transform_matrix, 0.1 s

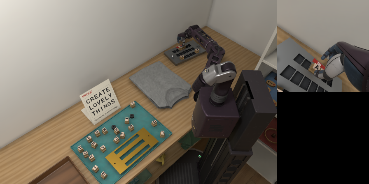R 107 -768 79, -3 -2 -100, 54 -84 0, 21, tips 12 16 104, 13 63 105, 5 37 59, -8 34 53, -18 33 48. Base. Camera 384 696 1246, 1 -65 -76, -100 -3 1
matrix: 0.842 0.539 -0.033 0.107 0.539 -0.842 -0.015 -0.768 -0.036 -0.005 -0.999 0.079; gripper: 0.021; thumb: 0.012 0.016 0.104; index: 0.013 0.063 0.105; middle: 0.005 0.037 0.059; ring: -0.008 0.034 0.053; little: -0.018 0.033 0.048
base: 0.000 0.000 0.000

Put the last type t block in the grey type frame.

matrix: 0.817 0.575 -0.031 0.129 0.575 -0.818 -0.016 -0.736 -0.034 -0.005 -0.999 0.081; gripper: 0.022; thumb: 0.012 0.015 0.104; middle: 0.005 0.037 0.062; ring: -0.008 0.034 0.054; little: -0.018 0.033 0.049
